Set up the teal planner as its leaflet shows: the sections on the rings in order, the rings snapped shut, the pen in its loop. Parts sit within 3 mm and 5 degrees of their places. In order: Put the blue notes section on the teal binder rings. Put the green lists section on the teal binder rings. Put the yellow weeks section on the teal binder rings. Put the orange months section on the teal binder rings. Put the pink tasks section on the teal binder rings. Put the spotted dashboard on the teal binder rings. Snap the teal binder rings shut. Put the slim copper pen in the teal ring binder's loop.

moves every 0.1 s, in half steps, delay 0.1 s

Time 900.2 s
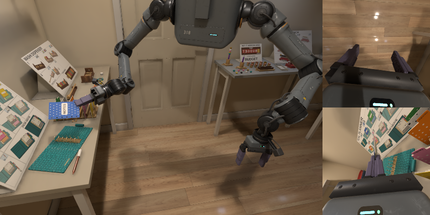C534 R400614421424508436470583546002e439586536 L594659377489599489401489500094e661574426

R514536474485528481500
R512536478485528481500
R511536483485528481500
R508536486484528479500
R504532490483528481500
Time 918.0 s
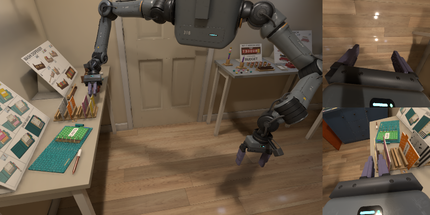C534 R402627466516542411401500483016e418529555 L594659377489599489401489500094e661574426

R499514499
R499506499
hold
hold
hold
R500500500500500500484
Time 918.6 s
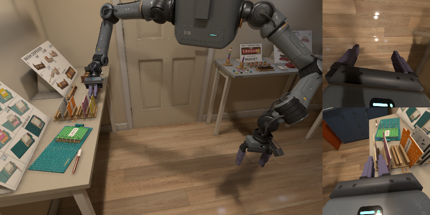C534 R402630466515542411401500483016e419534558 L594659377489599489401489500094e661574426

hold
hold
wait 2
R500500500
R500498500
R500490500
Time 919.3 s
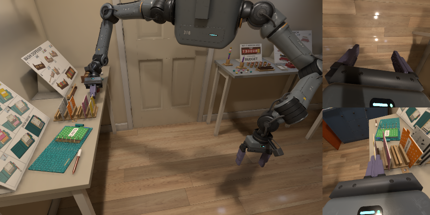C534 R402630466515542411401500483002e419534558 L594659377489599489401489500094e661574426

R501478499
R501464499
R500454500499502499500
R500454494493510490500
R498458487487520485500
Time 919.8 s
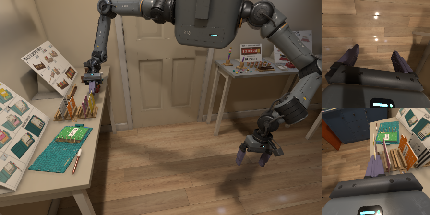C534 R402622466515542410401500484002e417525553 L594659377489599489401489500094e661574426

R500466480484526482500
R499472475484528479500
R499478472484528479500
R499482469483528481500
R501486465483528481500
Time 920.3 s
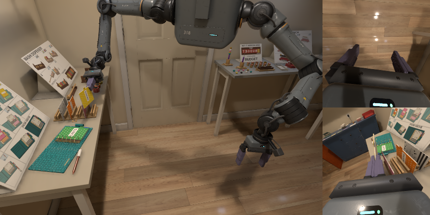C534 R401613460499528404402517506002e417525554 L594659377489599489401489500094e661574426

R502490463484528482500
R502494463485528481500
R500498462484530479500
R502500460483528481500
R503502459484528482500
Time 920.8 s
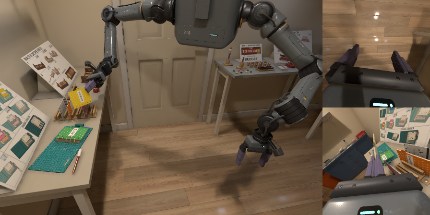C534 R402611450476515404411537528002e421539559 L594659377489599489401489500094e661574426

R503506456485528481500
R503508456484528479500
R502508458483528481500
R503510459484528482500
R503512459485528481500
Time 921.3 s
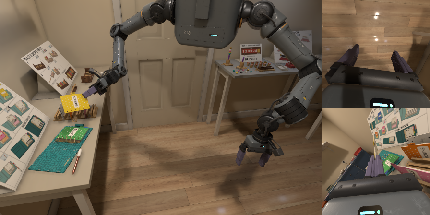C534 R402613438453507412430558542002e430564560 L594659377489599489401489500094e661574426

R502514460484528479500
R502516460483528481500
R503518462484528482500
R503518462485528481500
R502518463484528479500
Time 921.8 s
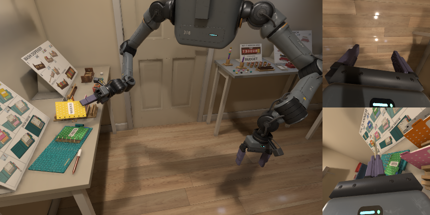C534 R403617427432505426455576547002e444588548 L594659377489599489401489500094e661574426

R502520466484530479500
R504522470484530479500
R504522473484528482500
R502522474484528482500
R502522477484528479500
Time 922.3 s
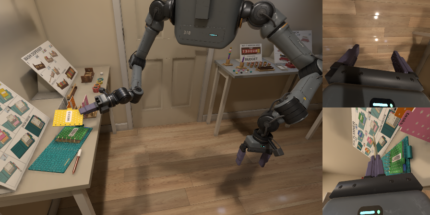C534 R404622418416510446483589542002e461603528 L594659377489599489401489500094e661574426

R501524482484528479500
R501526487484528482500
R503526491485524483500
R501524496491514489500
R500520500
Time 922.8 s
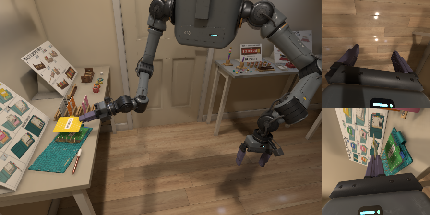C534 R404629413408519467509595529002e474606509 L594659377489599489401489500094e661574426

R499512501
R500506500
hold
hold
hold
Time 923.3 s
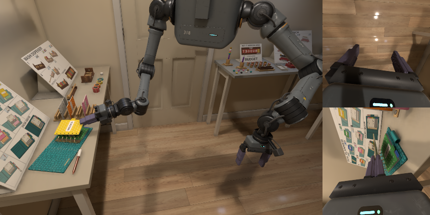C534 R404632413407521468512595528002e475606507 L594659377489599489401489500094e661574426

hold
R500504503503502500500
R502508504
R501508501
R500508500503500500500
R500514500506498500500
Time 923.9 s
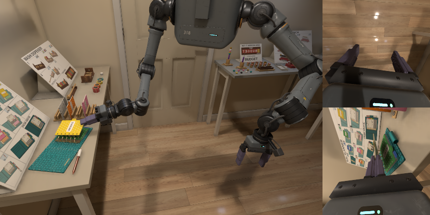C534 R404634413407521470512595529002e476606507 L594659377489599489401489500094e661574426

R500518500507500498500
R499512501506500500500
hold
hold
R500500500
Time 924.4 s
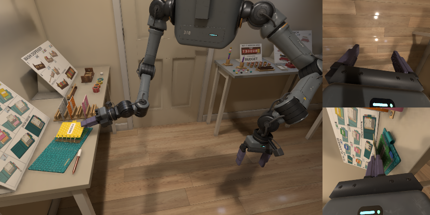C534 R404636413407522470512594533002e476606506 L594659377489599489401489500094e661574426

R500500500500500500514
hold
hold
hold
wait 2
R501500501
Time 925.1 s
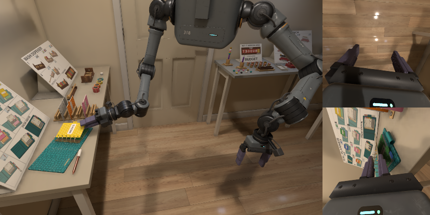C534 R404636413407522470512594533016e476606506 L594659377489599489401489500094e661574426

R510498504
R520498505
R533496509
R540492513
R533486515506490506500
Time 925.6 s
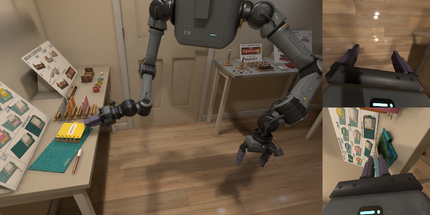C534 R410636415407522470512594533016e478607508 L594659377489599489401489500094e661574426

R523482516512480514500
R510478521513474518500
R503478520515472519500
R496476521516470521500
R491474521515470519500
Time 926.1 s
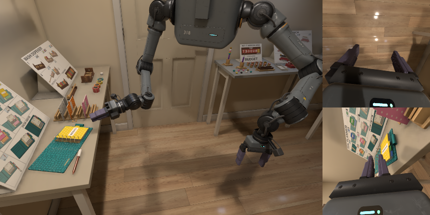C534 R414630420413514453491589544016e472607523 L594659377489599489401489500094e661574426

R484472526515470519500
R479472527516470518500
R475472529516472518500e421440568
R474472530515472519500
R470474532515470519500
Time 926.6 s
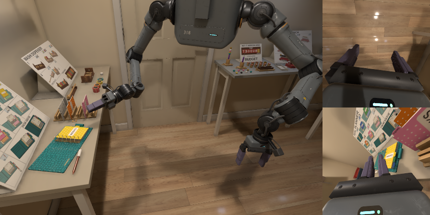C534 R409623428427509432462578550016e453596543 L594659377489599489401489500094e661574426

R467474532515470519500
R467474532516470521500
R467476532516472518500
R463480533516472518500
R463480533515470519500
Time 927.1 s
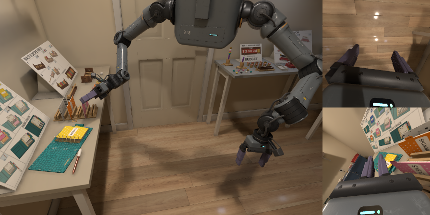C534 R400616437447509416436561547016e434572557 L594659377489599489401489500094e661574426

R463482533515470519500
R463486533516472518500
R463488533516472518500
R464490535515472519500
R464494535516470521500
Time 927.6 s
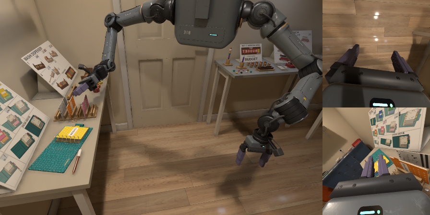C534 R390612446470514406415541533016e422547559 L594659377489599489401489500094e661574426

R465498533517470519500
R468502530516472518500
R470506529515472519500
R474510528515472519500
R475514526516472518500
